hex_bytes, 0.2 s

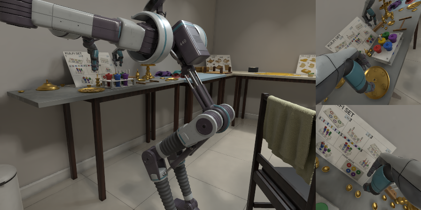R -340 61 1722, 3 100 1, -84 2 54, 14, tips 21 34 153, 23 82 154, 9 55 93. L -408 71 1292, 0 100 0, 27 0 -96, 57, tips 21 -19 153, 34 -97 154, 9 -97 155. Base. Camera 1047, 0 24 97, 100 0 0

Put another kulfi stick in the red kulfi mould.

62F97D8217FC81980DE22800800800800800800800800800800800800800800800854800800800800800800800800800800800800
